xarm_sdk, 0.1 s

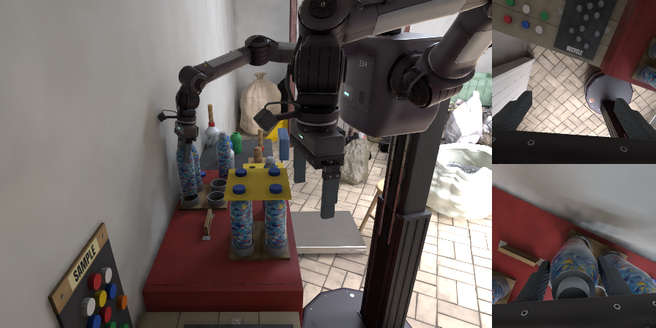R 667 -242 1120, 19 5 -98, 27 -96 0, 62. L 455 427 1309, 0 0 -100, 0 -100 0, 110. Base. Camera 665 882 1602, -18 -88 -43, -97 22 -4
right.set_servo_cartesian([666.9, -241.8, 1119.8, -180.0, -11.3, 15.6])
right.set_gripper_position(479)
left.set_servo_cartesian([455.4, 427.5, 1309.0, 179.9, 0.1, 0.0])
left.set_gripper_position(850)
base.move(0.0, 0.0, 0.0)

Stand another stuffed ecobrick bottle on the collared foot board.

right.set_servo_cartesian([667.4, -248.7, 1116.1, -180.1, -11.4, 15.5])
right.set_gripper_position(386)
left.set_servo_cartesian([455.5, 428.0, 1308.5, 179.9, 0.1, 0.0])
base.move(0.0, 0.1, 0.0)
